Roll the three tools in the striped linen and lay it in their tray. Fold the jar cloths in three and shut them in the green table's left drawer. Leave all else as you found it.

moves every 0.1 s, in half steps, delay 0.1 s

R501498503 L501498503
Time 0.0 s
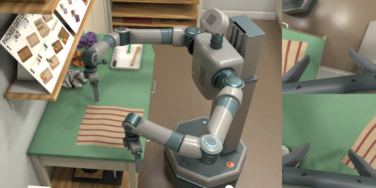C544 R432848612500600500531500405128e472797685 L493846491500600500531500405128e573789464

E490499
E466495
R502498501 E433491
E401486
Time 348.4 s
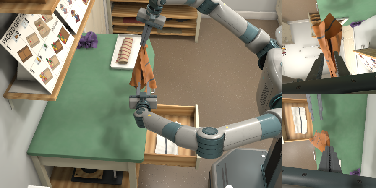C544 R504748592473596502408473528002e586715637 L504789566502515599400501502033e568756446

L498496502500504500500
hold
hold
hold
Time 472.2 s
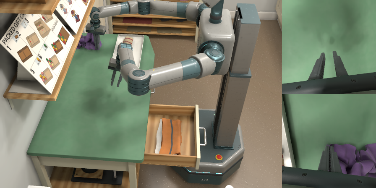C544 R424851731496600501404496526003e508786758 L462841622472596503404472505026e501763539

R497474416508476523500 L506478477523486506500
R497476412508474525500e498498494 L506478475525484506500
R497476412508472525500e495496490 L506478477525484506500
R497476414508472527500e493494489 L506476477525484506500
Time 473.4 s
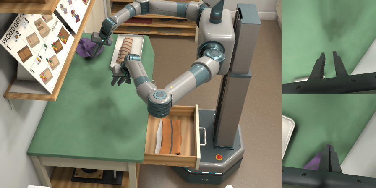C544 R423836686452588505415455473003e505782751 L464829610459585533410470468026e525769510

R518450428521468510500e482462453 L505474482522498502500
R520450428521468508500 L505474484522498502500
R520450428521468508500 L505474484524498502500
R522448428523466508500 L505474484524498502500
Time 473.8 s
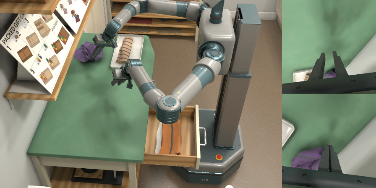C544 R426827672445583506426455450003e502775743 L464824606457579544411473462026e534771503

R524448430523466508500 L507474483522500502500
R525444436523466508500 L507474483522500502500
R528442446522466504500e495454460 L507474487522500502500
R530440453522466502500e499444468 L505476490520498502500
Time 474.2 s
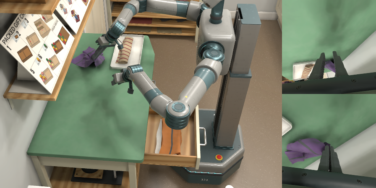C544 R430818659440580506441460430003e500768735 L465820603456572554412478458026e544773497

R533438463522466498500e502444474 L507476491518500501500
R538436471522466494500 L507478493516500501500
R539434481521466492500 L508478497516502501500
R539434489521466490500 L508480499516500503500
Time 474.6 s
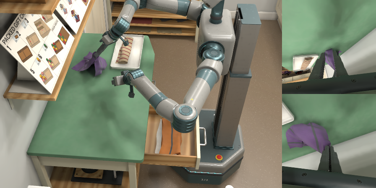C544 R435807651439579504458472414003e500758730 L466816601456564562412483455026e550774494

R541434491521468490500 L508480501516500501500
R542434493521468490500 L510480499514500501500
R542434493523468490500 L510480499514502501500
R540434493523466490500 L510480499514502501500
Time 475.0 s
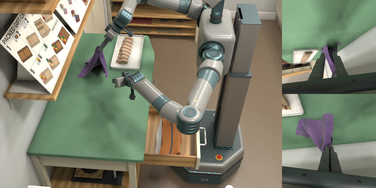C544 R442795648443582502476486404003e502749729 L467813600455558568412487454026e555775492

R540432493523466490500e515446483 L508480501514502501500
R536432495521466490500e515448485 L508480501514500501500
R532430497521466490500e515450485 L508480505514502503500
R528430500519466490500 L511482507514502503500
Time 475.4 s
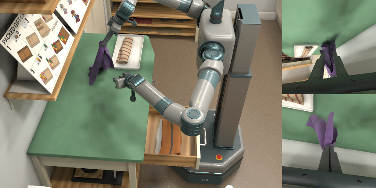C544 R449784647448585503497501400003e504739727 L468810600456551574412491454026e558776490

R522430502519466490500 L509482511514502503500
R516428505519466492500 L511484513514500503500
R513428507519466492500 L511484517514500503500
R509428509520464494500 L512484519514502501500
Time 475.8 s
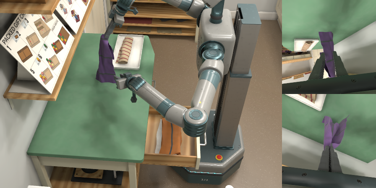C544 R453771647452588503519513403003e507731725 L470807601456544578412494454026e561776490

R507428509518464495500 L512484519514502501500
R505428510518464495500 L512486519514502503500
R505428510517464493500 L512486519514500503500
R505428510517464493500e520462476 L512486519514500503500
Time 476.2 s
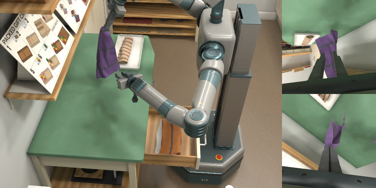C544 R454758648456590502541523412003e510725723 L471804604456536582411497454026e562777489

R507436509516468495500e524456480 L509486517512500503500
R505444510514474497500e529454482 L509486515510502501500
R505456508510480497500e523464484 L507490511508502501500
R504468506508484497500 L507492509
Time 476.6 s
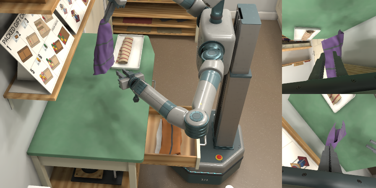C544 R454747649459591503559529425003e514717719 L473802607456529585411499454026e562778489

R502482504 L505494508504500502500
hold
hold
hold
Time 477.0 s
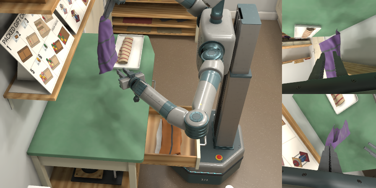C544 R454743650460592503565531430003e516714718 L473802608456526586411500454026e562779489

L502498502
hold
R504498504
hold
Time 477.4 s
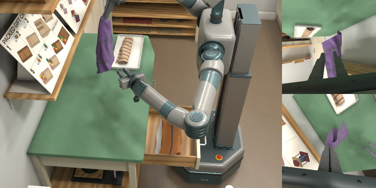C544 R454743650460592503565531430003e516714718 L473801608456526586411500454026e562779489

hold
hold
hold
hold
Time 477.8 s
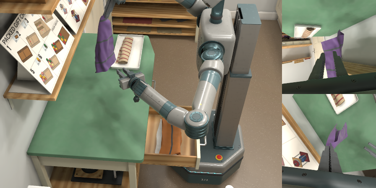C544 R454743650460592503565531430003e516714718 L473802608456526586411500454026e562779489

R502498504
hold
hold
hold
